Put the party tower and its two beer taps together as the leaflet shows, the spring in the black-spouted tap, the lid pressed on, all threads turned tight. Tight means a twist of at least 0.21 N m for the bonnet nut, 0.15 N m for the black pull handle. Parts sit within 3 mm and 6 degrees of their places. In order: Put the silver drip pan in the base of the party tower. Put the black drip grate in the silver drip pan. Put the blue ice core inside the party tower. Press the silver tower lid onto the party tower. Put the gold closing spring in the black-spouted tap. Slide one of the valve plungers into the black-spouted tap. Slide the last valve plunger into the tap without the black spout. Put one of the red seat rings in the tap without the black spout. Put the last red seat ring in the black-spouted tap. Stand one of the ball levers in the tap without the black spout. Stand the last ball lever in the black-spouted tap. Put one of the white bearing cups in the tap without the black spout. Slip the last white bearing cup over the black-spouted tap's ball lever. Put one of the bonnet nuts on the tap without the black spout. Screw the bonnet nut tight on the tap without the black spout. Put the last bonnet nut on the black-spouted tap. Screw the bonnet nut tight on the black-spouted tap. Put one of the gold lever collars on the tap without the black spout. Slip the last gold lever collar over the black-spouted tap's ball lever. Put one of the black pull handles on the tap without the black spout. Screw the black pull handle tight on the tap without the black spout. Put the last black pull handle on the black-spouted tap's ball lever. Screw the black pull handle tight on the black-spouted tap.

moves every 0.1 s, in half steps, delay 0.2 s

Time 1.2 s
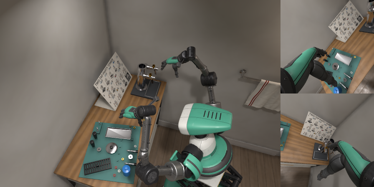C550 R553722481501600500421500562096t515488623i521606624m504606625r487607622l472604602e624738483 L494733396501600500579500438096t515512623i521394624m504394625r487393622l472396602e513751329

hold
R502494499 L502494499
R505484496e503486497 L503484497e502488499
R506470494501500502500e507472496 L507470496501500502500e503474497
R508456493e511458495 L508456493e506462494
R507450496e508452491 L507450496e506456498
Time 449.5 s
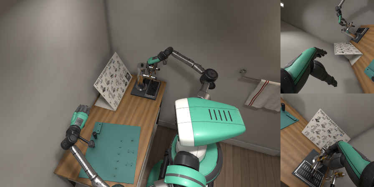C550 R526760524495600499401495514005t514535625i524558626m506553625r490543556l478542551e620729477 L423734398476576560461549422096t515512623i521394624m504394625r487393622l472396602e479737298

hold
hold
Rt501505498i499494498
R500500500t500499500i500499500
Ri500501500m500501500
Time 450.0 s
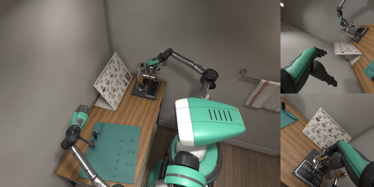C550 R526763524495600499401495514005t514535625i524558626m506553625r490543556l478542551e620729477 L424734398476576560461549422096t515512623i521394624m504394625r487393622l472396602e479737298

Rt500499500i500502500m500502500
Rt500498500i499502500m500503500
Rt500497500i500503500m500504500
Rt501493500i499507499m500511500r500499504l500499501
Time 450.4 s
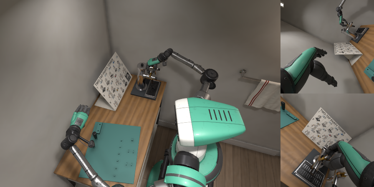C550 R526763524495600499401495514008t514533625i525560627m506554625r490543556l478542551e620729477 L424734398476576560461549422096t515512623i521394624m504394625r487393622l472396602e479737298

Rt501488500i500511499m500515501l501498505
Rt501488500i500512499m500516501r500498507l500499504
Rt500492500l500499503
Rt500497500r500500504l500500502
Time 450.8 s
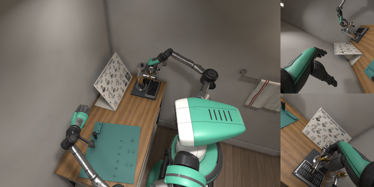C550 R526763524495600499401495514023t515527625i524567626m506564625r490542559l478540553e620729477 L424734398476576560461549422096t515512623i521394624m504394625r487393622l472396602e479737298

Ri500501500r500500502
Rr500500502l500500502
hold
R500488500r500500502l500500502
R499470498
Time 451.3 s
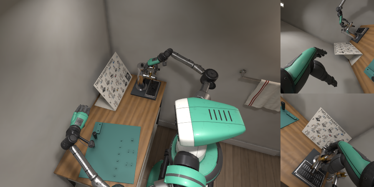C550 R526763524495600499401495514040t515519625i524575625m506574626r490541565l478540557e620729477 L424734398476576560461549422096t515512623i521394624m504394625r487393622l472396602e479737298

R496456493l501500501
R486454481
R469462461l501499501
R450476438
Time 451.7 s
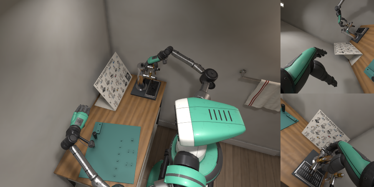C550 R526758524495600499401495514040t515519625i524575625m506574626r490541566l478540559e620729477 L424734398476576560461549422096t515512623i521394624m504394625r487393622l472396602e479737298

R436488421499500498500
R429496413
R431504411
R431510411
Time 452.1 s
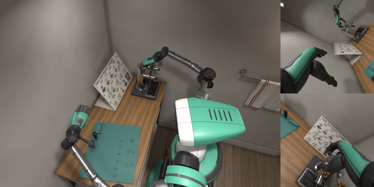C550 R515752511495600499401496514040t515519625i524575625m506574626r490541566l479539560e616728479 L424734398476576560461549422096t515512623i521394624m504394625r487393622l472396602e479737298

R431516411500500500500
R431520411
R433524412
R433530412
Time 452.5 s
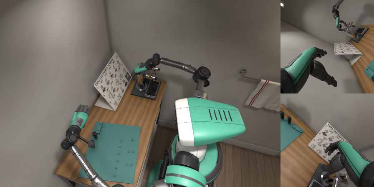C550 R502754495496600499401496514040t515519625i524575625m506574626r490541566l479539560e609729482 L424734398476576560461549422096t515512623i521394624m504394625r487393622l472396602e479737298

R434532414499500498500
R434536414
R436538415
R436542415e423512501
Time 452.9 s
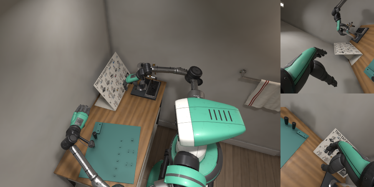C550 R486761474497600499401497514040t515519625i524575625m506574626r490541566l479539560e596731485 L424734398476576560461549422096t515512623i521394624m504394625r487393622l472396602e479737298

R439542416502500499500
R437540417
R436542415
R436542415
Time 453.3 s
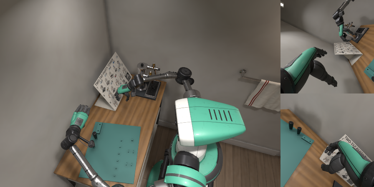C550 R475768459498600499401498514040t515519625i524575625m506574626r490541566l479539560e579734486 L423734398476576560461549422096t515512623i521394624m504394625r487393622l472396602e479737298

R436540415e412516473
R436538415500500500500
R436538415
R438538414
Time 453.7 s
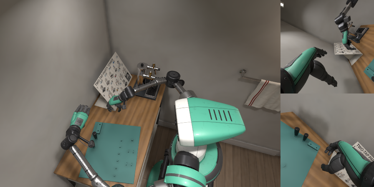C550 R460778440498600499401498514040t515519625i524575625m506574626r490541566l479539560e561738481 L423735398476576560462549422096t515512623i521394624m504394625r487393622l472396602e479737298

R438538414500500500500
R436538415
R434538416500500500500e424512431
R434536416e429508426
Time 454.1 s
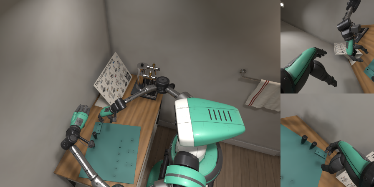C550 R447786422499600499401499514040t515519625i524575625m506574626r490541566l479539560e543743472 L423734398476576560461549422096t515512623i521394624m504394625r487393622l472396602e479737298

R437534419502500499500
R440534422
R450526434
R465518454
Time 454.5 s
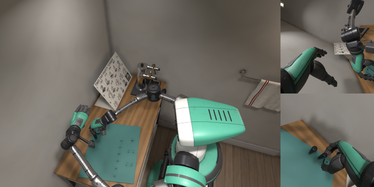C550 R433794405501600500401501514040t515519625i524575625m506574626r490541566l479539560e528745456 L423735398476576560462549422096t515512623i521394624m504394625r487393622l472396602e479737298

R480510477
R491506490
R496500495
hold
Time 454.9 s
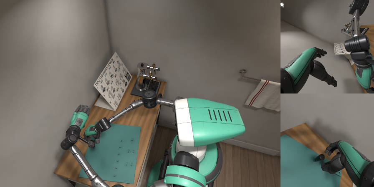C550 R427797397501600500401500514040t515519625i524575625m506574626r490541566l479539560e521747444 L423735398476576560462549422096t515512623i521394624m504394625r487393622l472396602e479737298

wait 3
R500500500
R500500500
hold
hold
R492512500
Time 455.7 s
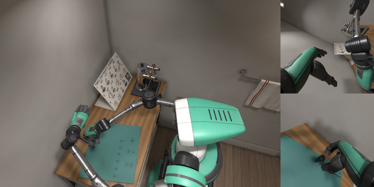C550 R426797396500600500401500514040t515519625i524575625m506574626r490541566l479539560e520747443 L423735398476576560461549422096t515512623i521394624m504394625r487393622l472396602e479737298

R484524501
R485532500
R491530499
R498528501
R502522499
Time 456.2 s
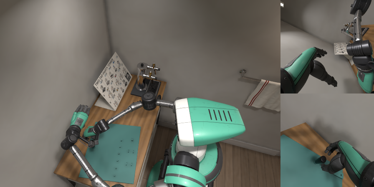C550 R424801397500600500401500514040t515519625i524575625m506574626r490541566l479539560e519749441 L423735398476576560461549422096t515512623i521394624m504394625r487393622l472396602e479737298

R502514499
hold
hold
hold
